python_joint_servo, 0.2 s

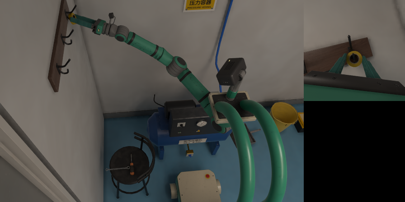R joints -32 106 -62 46 -109 16 35, 560 822 1642, 24 94 26, 91 -12 -41, 61. Camera -672 532 2543, 57 -7 -82, -10 -99 2
arm.servo_j([-0.553, 1.847, -1.078, 0.795, -1.910, 0.283, 0.608])
arm.gripper.move(0.061)

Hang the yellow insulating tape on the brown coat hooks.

arm.servo_j([-0.568, 1.771, -1.008, 0.832, -2.165, 0.201, 0.778])
arm.gripper.move(0.051)
